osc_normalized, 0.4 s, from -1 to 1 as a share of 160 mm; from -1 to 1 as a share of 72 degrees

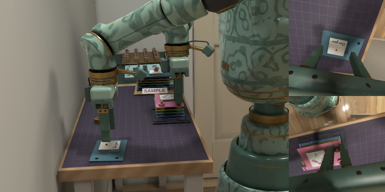R 336 123 68, 0 1 -100, 13 99 1, 16. L 544 265 49, -1 0 -100, 22 98 -1, 65. Base. Camera 589 1147 406, -15 -94 -30, -98 17 -5

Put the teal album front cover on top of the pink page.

[0.004, 0.002, -0.041, 0.000, 0.000, 0.000, 0.79, 0.001, -0.003, -0.181, 0.000, 0.000, 0.000, -0.19, 0.000, 0.000, 0.000]
